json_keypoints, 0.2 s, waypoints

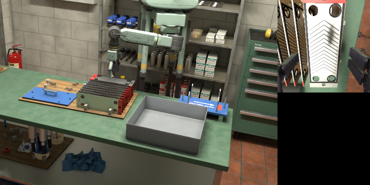R 589 -405 146, 1 0 -100, -93 36 0, 104. Base. Camera 2413 -536 870, -90 14 -42, 13 99 7
{"arm": {"points": [588.3, -405.7, 265.8, 646.7, -427.2, 146.0, 531.1, -383.2, 145.6]}, "base": [0.0, 0.0, 0.000]}

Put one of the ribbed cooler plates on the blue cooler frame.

{"arm": {"points": [588.3, -405.8, 247.8, 646.7, -427.2, 128.0, 531.1, -383.2, 127.7]}, "base": [-0.1, -0.2, 0.000]}
